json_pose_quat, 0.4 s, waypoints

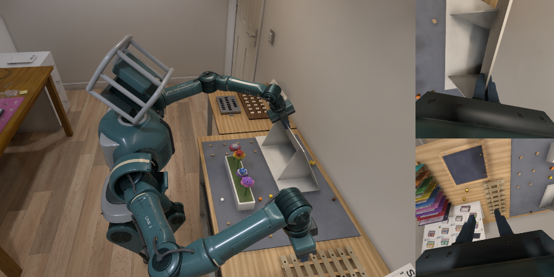R 475 -489 327, 31 0 -95, 0 100 0, 42. L 691 125 248, 50 1 -87, 87 1 50, 3. Base. Camera 174 -807 1000, 12 76 -64, 99 -14 2
{"right": {"position": [0.475, -0.489, 0.327], "rotation": [0.157, -0.002, 0.988, 0.001], "gripper": 0.042}, "left": {"position": [0.691, 0.125, 0.248], "rotation": [0.180, 0.679, 0.688, 0.182], "gripper": 0.003}, "base": [0.000, 0.000, 0.000]}

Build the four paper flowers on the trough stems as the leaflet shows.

{"left": {"position": [0.694, 0.225, 0.256], "rotation": [0.201, 0.743, 0.617, 0.165], "gripper": 0.000}}
